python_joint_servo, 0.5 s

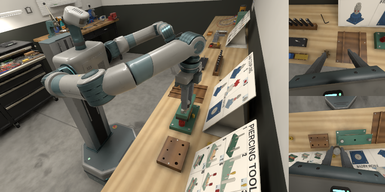R joints 107 18 -89 66 -78 102 -117, 710 -108 184, 0 0 -100, 22 98 0, 29. L joints 103 61 -86 125 -101 92 73, 584 336 128, 43 8 -90, 19 -98 0, 91. Torso joints 595. Base. Camera 815 -636 629, -41 70 -59, 89 44 -10
right.servo_j([1.867, 0.312, -1.557, 1.161, -1.356, 1.776, -2.049])
right.gripper.move(0.029)
left.servo_j([1.805, 1.072, -1.508, 2.173, -1.762, 1.597, 1.273])
left.gripper.move(0.091)
torso.move(0.595)
base.move(0.000, 0.000, 0.000)

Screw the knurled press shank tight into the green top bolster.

right.servo_j([1.874, 0.192, -1.535, 1.119, -1.341, 1.780, -2.405])
right.gripper.move(0.000)
left.servo_j([1.806, 1.072, -1.507, 2.173, -1.761, 1.598, 1.273])
